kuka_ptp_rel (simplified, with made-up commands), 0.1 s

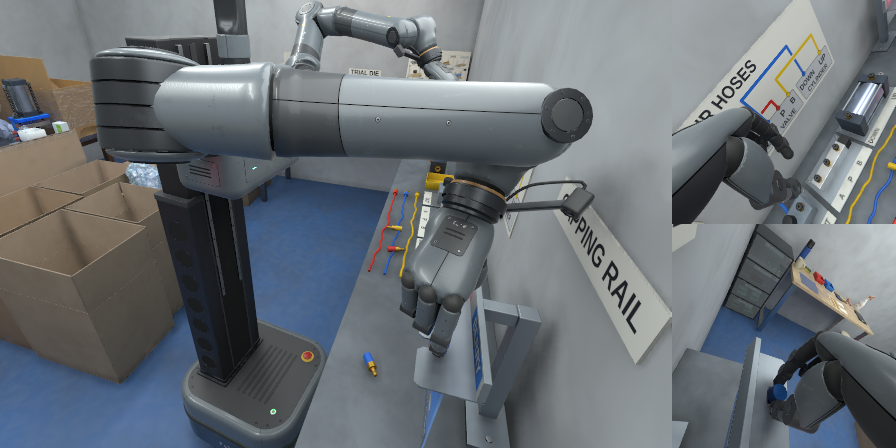R joints 94 70 -88 79 -103 113 -55, 569 -347 1058, -1 -1 -100, -25 -97 1, 7, tips 15 29 123, 25 60 124, 6 45 63, -14 43 57. L joints 59 134 -43 138 122 -48 12, 438 327 1141, -1 0 -100, -95 30 1, 13, tips 17 -26 124, 25 -67 125, 6 -44 75, -13 -40 67. Torso joints 640. Base. Camera 565 -643 1358, -33 79 -51, 91 41 3

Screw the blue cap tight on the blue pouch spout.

R: PTP_REL {A1 0.93, A2 0.59, A3 -1.06, A4 0.97, A5 0.10, A6 -0.98, A7 -1.19}
R: GRIP(7.6)
R: SET_index({index_x 0.0, index_y 0.9, index_z 0.1})
L: PTP_REL {A1 0.03, A2 0.06, A3 -0.02, A4 0.05, A5 0.03, A6 0.03, A7 -0.01}
L: GRIP(13.1)
